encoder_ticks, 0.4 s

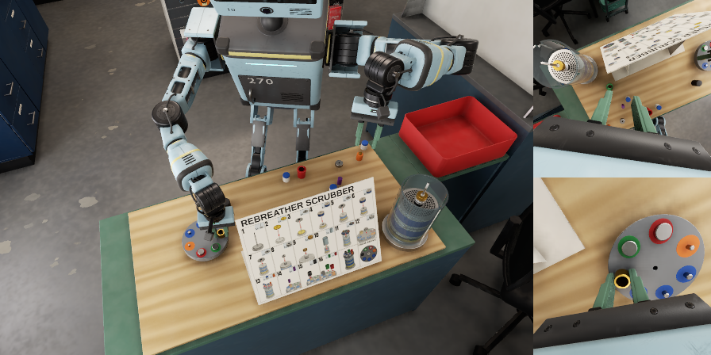R joints 103 13 -93 55 82 -78 27, 622 -114 59, -1 0 -100, 28 -96 0, 25. L joints 148 67 -97 119 101 -92 45, 453 312 373, 25 -4 -97, -14 -99 0, 34. Torso joints 398. Base. Camera 1169 180 1084, -61 -14 -78, -16 99 -5
3224,2197,994,2678,2982,1162,2358,25,3736,2806,942,3407,3195,1004,2562,34,398,0,0,2048

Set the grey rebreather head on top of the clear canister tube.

3314,2271,1012,2783,3027,1082,2140,0,3736,2807,942,3408,3195,1004,2562,34,399,0,0,2048
